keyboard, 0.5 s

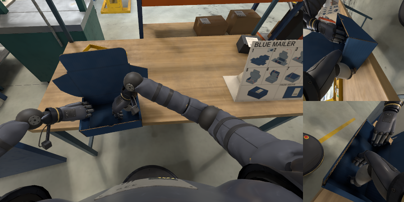R -120 583 295, 22 98 4, -95 22 -20, 46, tips 15 17 124, 21 80 126, 4 76 125, -12 77 121, -27 80 109. L -325 582 302, -10 85 52, -98 0 -19, 4, tips 13 -44 122, 20 -62 125, 5 -63 124, -12 -63 122, -28 -63 109. Base. Head -5 57. Camera 1428, 0 84 54, 100 0 0

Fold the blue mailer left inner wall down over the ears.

R> a27 s2 q1 index 0 -2 0 L> a27 s5 q1 x4 thumb -1 1 1 little 1 1 0
